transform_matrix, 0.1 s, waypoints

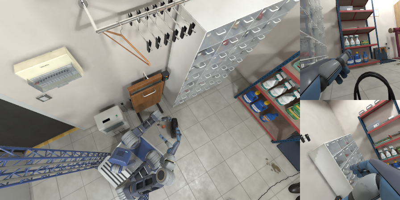R 368 -100 1248, 50 85 -16, 87 -50 4, 81, tips 13 -10 103, 18 89 104, 3 90 105, -11 90 102. L 666 -32 319, 10 -82 -56, -86 21 -46, 0, tips 54 -80 67, 19 -68 88, 4 -71 94, -11 -66 89. Camera 215 -95 2008, 29 25 -92, 63 -78 -1
right matrix: 0.047 0.867 0.495 0.368 0.155 -0.496 0.854 -0.100 0.987 0.036 -0.158 1.248; gripper: 0.081; thumb: 0.013 -0.010 0.103; index: 0.018 0.089 0.104; middle: 0.003 0.090 0.105; ring: -0.011 0.090 0.102
left matrix: -0.495 -0.862 0.105 0.666 -0.534 0.207 -0.820 -0.032 0.685 -0.462 -0.563 0.319; gripper: 0.000; thumb: 0.054 -0.080 0.067; index: 0.019 -0.068 0.088; middle: 0.004 -0.071 0.094; ring: -0.011 -0.066 0.089

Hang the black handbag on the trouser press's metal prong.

right matrix: 0.046 0.867 0.495 0.368 0.155 -0.496 0.854 -0.100 0.987 0.038 -0.158 1.248
left matrix: -0.529 -0.847 0.040 0.658 -0.467 0.251 -0.848 -0.044 0.708 -0.468 -0.529 0.302
